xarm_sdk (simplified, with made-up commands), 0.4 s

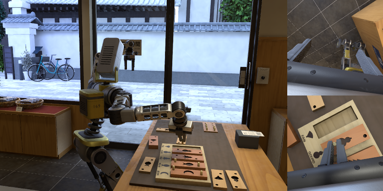R 170 -607 951, 44 29 -85, 56 -83 0, 9. L 432 377 1221, 0 0 -100, 0 -100 0, 110. Base. Camera -669 -1504 1403, 55 82 -19, 83 -55 2
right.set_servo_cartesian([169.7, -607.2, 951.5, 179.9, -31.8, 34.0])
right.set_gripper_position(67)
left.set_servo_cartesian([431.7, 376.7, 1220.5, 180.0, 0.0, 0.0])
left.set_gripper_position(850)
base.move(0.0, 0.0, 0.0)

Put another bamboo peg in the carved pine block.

right.set_servo_cartesian([110.4, -636.0, 936.9, 179.6, -31.2, 37.3])
right.set_gripper_position(0)
left.set_servo_cartesian([431.8, 376.8, 1220.3, 180.0, 0.0, 0.0])
base.move(-0.3, -0.1, 0.0)
